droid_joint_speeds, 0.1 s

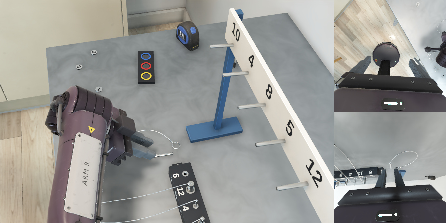R joints 9 54 -26 111 -62 -82 -32, 469 -390 42, 44 -56 -71, 79 61 0, 22. L joints 151 -4 -128 111 -28 44 -151, 373 -48 252, 0 0 -100, 0 -100 0, 110. Torso joints 748. Camera 54 -632 754, 57 27 -77, 45 -89 2

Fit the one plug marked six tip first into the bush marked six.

[0.27, 0.22, -0.45, -0.13, 0.31, 0.19, -0.01, 0.80, 0.00, 0.00, 0.00, -0.01, 0.00, 0.00, 0.00, 0.00, 0.000]
